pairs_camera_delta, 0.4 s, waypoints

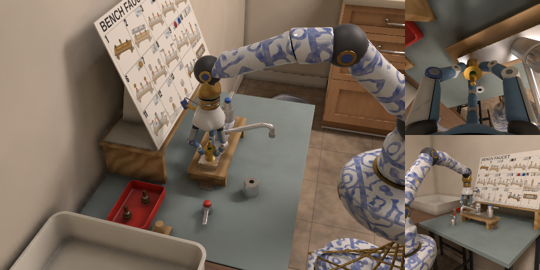R 20 39 1184, 2 80 60, 94 -22 25, 30, tips 0 -22 146, 21 11 146, -20 11 146. Base. Camera 871, -2 -79 -61

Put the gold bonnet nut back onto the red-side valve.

position x=+1 y=+0 z=+1 rotation rx=+0.5 ry=+24.3 rz=+17.8 grip=-14 thumb thumb_x=+0 thumb_y=+15 thumb_z=-7 index index_x=-18 index_y=-10 index_z=-9 middle middle_x=+17 middle_y=-10 middle_z=-9 | base forward=+0 left=+0 turn_left=+0.0
